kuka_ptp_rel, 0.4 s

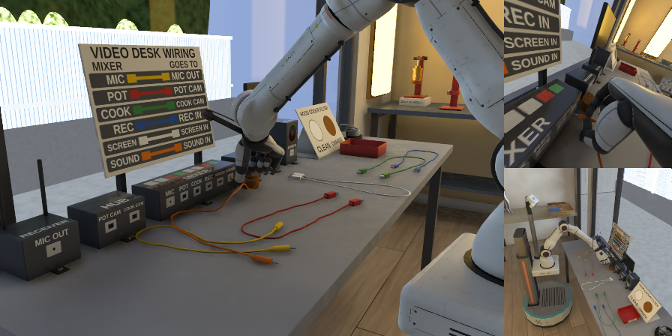R joints -4 31 103 120 -47 -31, 748 -82 34, 34 -2 -94, 32 -94 14, 0, tips 25 53 154, 27 77 157, 9 64 89, -15 61 79, -31 59 72. Torso joints 394. Base. Camera -47 769 372, 65 -72 -25, -74 -67 0

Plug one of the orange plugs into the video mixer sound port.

PTP_REL {A1 -2.04, A2 3.82, A3 -6.63, A4 11.06, A5 -12.11, A6 5.48}
